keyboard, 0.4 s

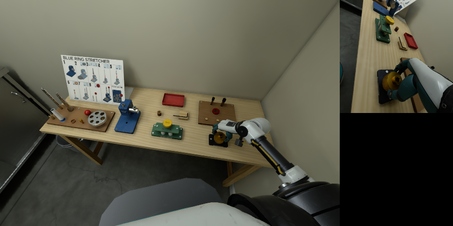R 275 685 367, 0 100 0, -71 0 70, 51, tips 16 13 125, 24 79 125, 6 78 126, -10 42 56, -22 42 51. Base. Camera 1543, 0 79 61, 100 0 0

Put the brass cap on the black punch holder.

> f4 x15
